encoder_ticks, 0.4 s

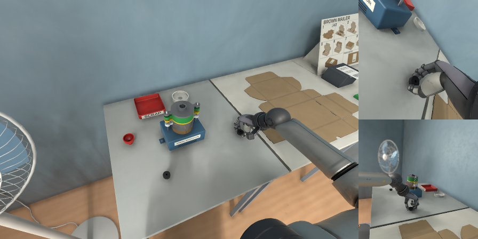R joints 138 107 36 102 -106 -49 3, 434 -440 18, 1 0 -100, 100 -1 1, 19, tips 13 23 104, 21 54 105, 5 55 105, -9 37 47. Torso joints 630. Base. Head -22 48. Camera 123 -33 581, 62 -25 -74, -38 -92 0
3623,3265,2463,3211,844,1486,2083,19,13,23,104,21,54,105,5,55,105,-9,37,47,630,0,0,2048,1793,2590

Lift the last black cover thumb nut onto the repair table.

3622,3264,2455,3207,844,1497,2085,4,16,43,97,19,44,102,5,45,101,-9,37,47,630,0,0,2048,1795,2590
